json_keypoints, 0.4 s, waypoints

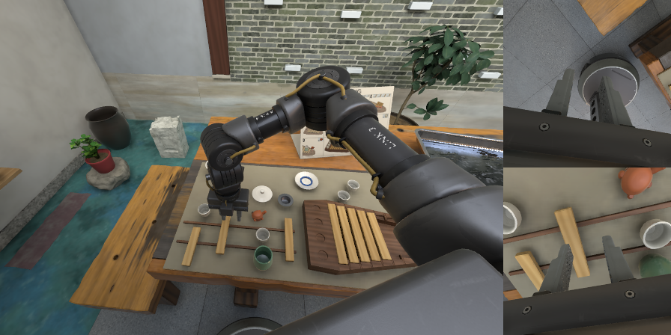R 457 -69 92, 0 0 -100, -40 -92 0, 38. L 400 430 260, 0 0 -100, 24 -97 0, 32. Base. Head -19 46. Camera 126 -25 659, 65 -22 -72, -32 -95 0
{"right": {"points": [457.0, -69.0, 212.0, 468.4, -42.8, 92.0, 445.2, -95.8, 92.1]}, "left": {"points": [399.6, 430.8, 379.7, 406.1, 405.2, 259.8, 393.4, 455.5, 259.6]}, "base": [0.0, 0.0, 0.000], "head": [-0.323, 0.808]}

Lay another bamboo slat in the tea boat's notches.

{"right": {"points": [465.2, -43.0, 194.4, 477.1, -16.3, 74.4, 453.9, -69.3, 74.3]}, "left": {"points": [399.7, 431.0, 379.8, 406.2, 405.4, 259.9, 393.5, 455.7, 259.7]}, "head": [-0.324, 0.808]}
